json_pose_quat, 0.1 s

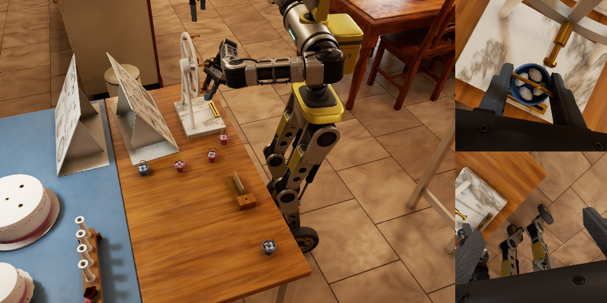R 424 -335 368, 0 0 -100, -39 -92 0, 110. L 422 -84 129, 46 23 -86, 44 -90 0, 40. Base. Camera 527 1218 1069, -11 -70 -70, -99 14 1
{"right": {"position": [0.424, -0.335, 0.368], "rotation": [0.000, -0.980, 0.197, 0.003], "gripper": 0.110}, "left": {"position": [0.422, -0.084, 0.129], "rotation": [0.060, -0.939, -0.218, -0.260], "gripper": 0.040}, "base": [0.000, 0.000, 0.000]}

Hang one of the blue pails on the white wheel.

{"left": {"position": [0.426, -0.086, 0.129], "rotation": [0.058, -0.939, -0.218, -0.261], "gripper": 0.030}}
